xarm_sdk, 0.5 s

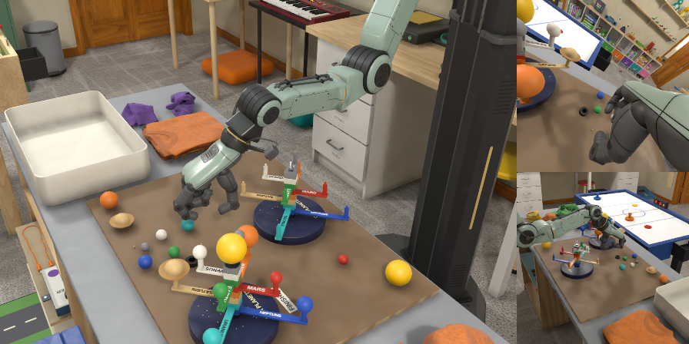R 655 347 856, 1 3 -100, 98 20 1, 26, tips 22 26 128, 22 89 130, 8 53 90, -14 48 80. Base. Camera 691 1274 1543, -13 -84 -53, -99 16 0
arm.set_servo_cartesian([654.8, 346.8, 855.7, 179.3, -1.5, 101.5])
arm.set_gripper_position(190)
arm.move_thumb(21.8, 25.9, 128.4)
arm.move_index(22.0, 88.7, 130.3)
arm.move_middle(7.8, 52.6, 89.8)
arm.move_ring(-13.5, 48.2, 80.2)
base.move(0.0, 0.0, 0.0)

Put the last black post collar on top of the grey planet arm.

arm.set_servo_cartesian([701.2, 363.0, 810.0, 178.4, 0.0, 111.2])
arm.set_gripper_position(171)
arm.move_thumb(22.4, 27.6, 128.2)
arm.move_index(22.1, 86.5, 130.2)
arm.move_middle(7.8, 52.6, 89.6)
arm.move_ring(-13.5, 48.3, 79.9)
